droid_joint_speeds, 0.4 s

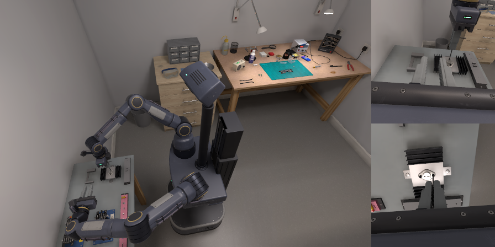R joints -6 50 22 73 -38 72 -142, 556 -66 90, 0 0 -100, 0 -100 0, 2. L joints 24 62 32 57 28 74 74, 625 94 144, 1 -97 -25, -100 -1 0, 20. Torso joints 444. Base. Camera 179 595 1150, -11 -65 -75, -98 18 0

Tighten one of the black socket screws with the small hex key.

[0.00, 0.00, 0.00, 0.01, 0.00, -0.01, -0.01, 1.00, 0.00, 0.00, 0.00, 0.00, 0.00, 0.00, 0.00, 0.82, 0.000, 0.000, 0.000, 0.000]
